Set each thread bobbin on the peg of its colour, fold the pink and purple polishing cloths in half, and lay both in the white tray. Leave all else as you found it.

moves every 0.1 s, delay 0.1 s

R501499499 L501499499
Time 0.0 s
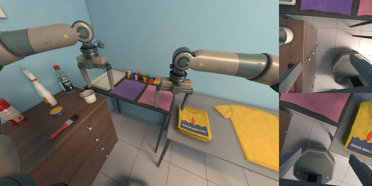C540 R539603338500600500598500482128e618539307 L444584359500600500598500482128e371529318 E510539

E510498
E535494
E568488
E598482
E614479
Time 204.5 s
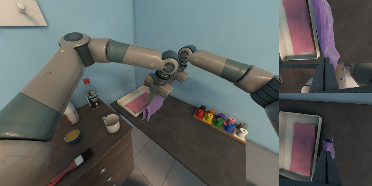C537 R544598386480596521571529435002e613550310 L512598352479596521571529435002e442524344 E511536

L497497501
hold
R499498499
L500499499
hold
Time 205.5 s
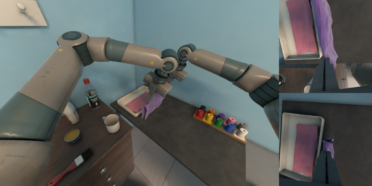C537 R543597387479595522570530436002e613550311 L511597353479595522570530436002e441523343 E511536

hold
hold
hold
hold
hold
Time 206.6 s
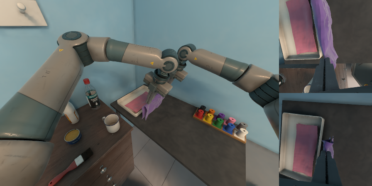C537 R543597387479595522570530436002e613550311 L511597353479595522570530436002e441523343 E511536

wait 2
R497497502501500501500 L498497502501500501500
R495495506 L495495505
R492492511503501502500 L492492511503500502500
R489490516504501503500 L489490516504501503500
R485489521505501504500 L485488521505501504500
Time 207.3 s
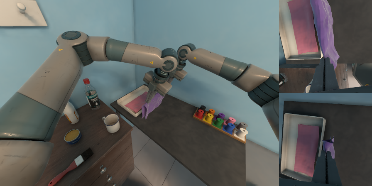C537 R542596389478595522570531436002e611550311 L510596354478595523570532436002e441523343 E511536

R482488526506501505500 L482488526506501505500
R479491530507501506500 L479491530507501505500
R476494533508501506500 L476494533508501505500e490496498
R474497534508501506500 L474497534508501505500
R472499535508501505500 L473499534507501506500
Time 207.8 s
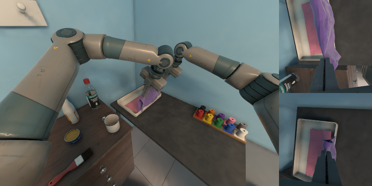C537 R536593399473592530567540437002e606550314 L504593365473591530567540438002e438521342 E511536

R472501535507501505500 L472500535507501505500
R471502534507501505500 L471501535507501505500
R471502534508501505500 L470502534507501505500
R471503533508501505500 L470503533507501505500
R471504532507501505500 L470504532507501505500
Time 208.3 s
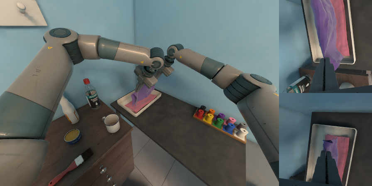C537 R525593413467586538563550441002e595553319 L493593379467586538563550441002e432521342 E511536

R471505532507501505500 L470505532507500505500
R470507531506501505500 L470507531506500505500
R470508531506501504500 L470508531506500505500
R472510528506501504500 L472510528505501504500
R474510525506501504500 L474510525505501504500
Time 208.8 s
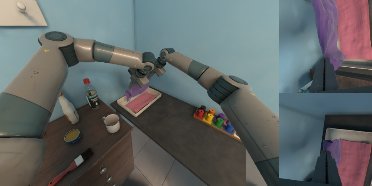C537 R514596426462581545559559445002e582557324 L482596391462581545559559445002e426524342 E511536

R478511520 L477511521504501503500
R482510516 L482510517
R486509512502500502500 L486509513502500502500
R490508508 L490507509
R494505504 L494505504
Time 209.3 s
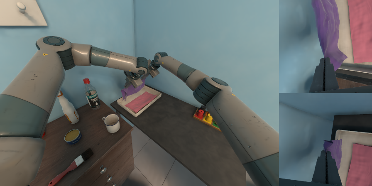C537 R505600435459577549557563447002e570560326 L473600400459577549557563447002e421527343 E511536

hold
hold
L500499499501500500500
hold
hold
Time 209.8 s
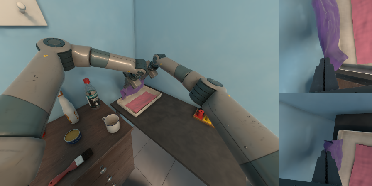C537 R503602437459576550556564448002e567561326 L471602402459576550556564448002e421528343 E511536

hold
hold
hold
R502498497 L502498498
hold
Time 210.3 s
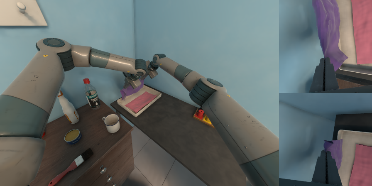C537 R503602437459576549556564448002e567561326 L471602402459576550556564448002e421528343 E511536

hold
hold
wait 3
R501500498 L501500499
R502502497 L501502499
R502505497 L501505498
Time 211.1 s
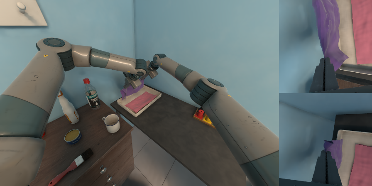C537 R504602436459576549556564448002e568561326 L472602402459576550556564448002e421528343 E511536

R502507497 L502507498
R503508496 L503508497
R504509495 L504509496
R506510493500500499500 L506510493499500499500
R508511491499500499500 L508511491
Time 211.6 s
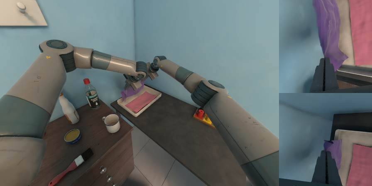C537 R504605436459577550556564448002e570563326 L472605401459576550556564448002e422530344 E511536

R511511489498500499500 L511512489498500498500
R512511487497500498500 L512512488498500498500
R514511486497499498500 L514511487497499498500
R515510485497499498500 L514510486496499498500
R515510485496499498500 L514510486496499498500
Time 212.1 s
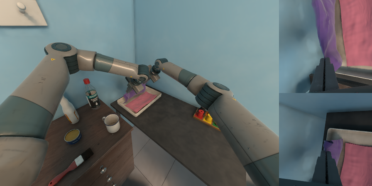C537 R509610432461579547558561446002e575565325 L477610397461579547558561446002e424532345 E511536

R515510485496499498500 L514510486496499498500
R514510485495499498500 L515511486496499498500
R514511485495499498500 L514512486496499498500
R514512486495499498500 L514512487496499498500
R513513486496498498500 L513512487496499498500
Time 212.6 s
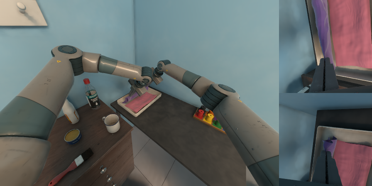C537 R514614427462583542560556443002e581566324 L482615392462582542560557444002e427535346 E511536

R513513486496498498500 L513513487496499498500
R513514487496499498500 L513514487496499497500
R513514487496499497500 L512514487496499497500
R512515488 L512514488496499497500
R511515488497499497500 L511515488e510509503
